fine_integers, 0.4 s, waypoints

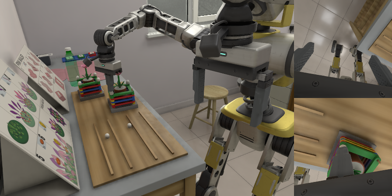R 388 -426 1009, 2 -1 -100, 24 -97 2, 0. L 444 142 1153, 0 0 -100, 0 -100 0, 110. Base. Camera 770 340 1355, -54 -72 -43, -78 62 -7
38772,-42553,100851,31038,3806,231,0,44356,14201,115318,31390,7,58,11000,0,0,0

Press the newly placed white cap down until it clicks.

38718,-42641,101215,31182,3791,-3,0,44667,13972,115244,31415,7,-1,11000,33,4,8
